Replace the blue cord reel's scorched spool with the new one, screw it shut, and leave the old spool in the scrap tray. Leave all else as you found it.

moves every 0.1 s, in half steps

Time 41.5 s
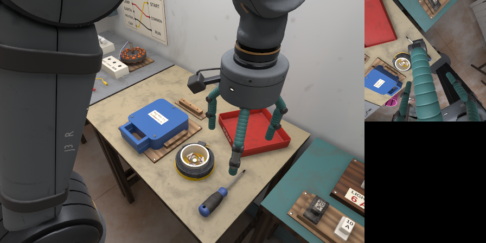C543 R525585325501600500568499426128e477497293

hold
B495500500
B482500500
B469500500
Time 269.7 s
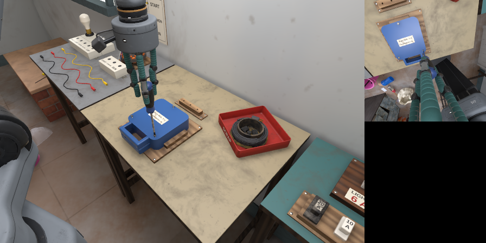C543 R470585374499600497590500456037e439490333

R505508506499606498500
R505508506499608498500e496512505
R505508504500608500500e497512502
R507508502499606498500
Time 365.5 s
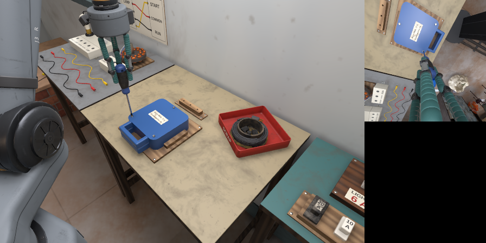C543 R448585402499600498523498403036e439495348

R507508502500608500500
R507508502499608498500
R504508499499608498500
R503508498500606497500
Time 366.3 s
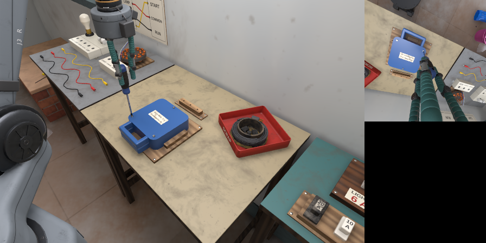C543 R450585400498600501403498477036e436495347

R500490503500504500500
R499490506502448499500
R498494504503408500500
R496498505501388502500
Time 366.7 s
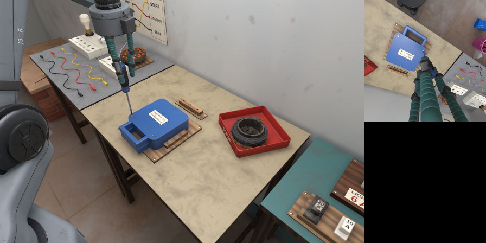C543 R450584401498600501414499449036e436494346

R495500506501386502500
R495500504500386500500
R494500502500386500500
R493500500501388502500
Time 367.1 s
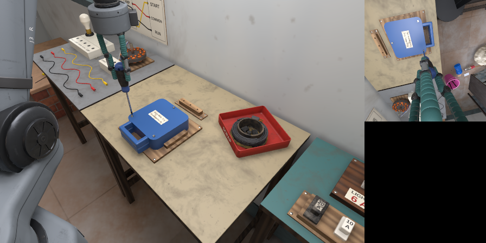C543 R449584402499600499482499402036e438495348

R493500500501386502500
R493500498501388502500
R495500496500386500500
R496500495500386500500
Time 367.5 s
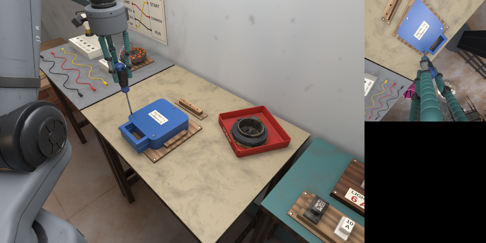C543 R448584402501600499563499422036e439494347

R495500494498388501500
R497500492500388503500
R498500494501386502500
R500500493500386500500
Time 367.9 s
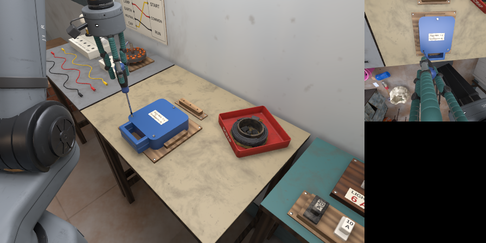C543 R447584400502600500600498497036e441493345

R501500492500386500500
R502500493500386500500
R504498495500388500500
R505498496498388501500
